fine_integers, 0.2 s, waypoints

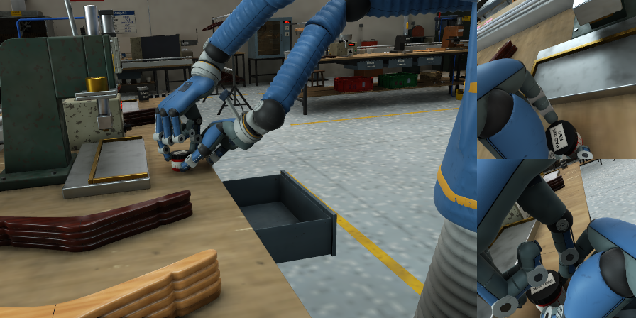R 860 136 205, 63 45 -63, 58 -82 -1, 25, tips 28 42 198, 27 113 199, 11 73 101, -18 69 90. L 874 143 243, 0 -1 -100, -30 -95 1, 39, tips 26 -30 198, 26 -121 200, 11 -70 119, -18 -64 106. Camera 86 1095 563, 50 -82 -28, -86 -51 -5
85973,13580,20456,-24931,-7841,-11908,2470,2764,4194,19768,2730,11259,19936,1089,7251,10086,-1848,6917,9019,87418,14333,24331,30970,-4821,-21,3919,2565,-3040,19774,2627,-12102,19982,1107,-6996,11915,-1830,-6435,10626

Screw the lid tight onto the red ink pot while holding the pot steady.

85947,13666,20503,-24997,-7915,-11890,971,2992,7110,18956,3167,8274,19139,1092,7253,10074,-1847,6928,9022,87350,14275,23899,31136,-4528,-63,3030,2634,-3634,19779,2677,-11656,19982,1101,-6983,11915,-1829,-6441,10616
